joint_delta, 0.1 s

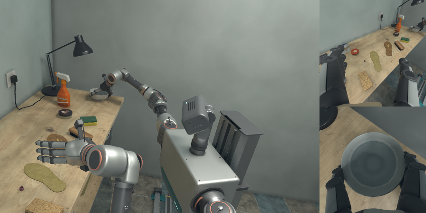R joints 92 103 -71 60 -112 71 -68, 340 -956 52, 30 -54 -79, -90 -43 -5, 126, tips 0 -77 144, 23 74 146, 0 74 145, -23 58 148. L joints 77 22 -28 122 74 -84 110, 554 27 308, 45 -82 -35, -89 -45 -8, 126, tips 0 76 145, 23 -74 147, 0 -74 147, -23 -74 147. Torso joints 446. Base. Camera 533 723 797, -33 -84 -42, -94 29 16

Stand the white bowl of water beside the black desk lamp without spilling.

R496503491503506490504492t500521507i500484505m500493503r500480501 L500500501500500500500500 B500500500
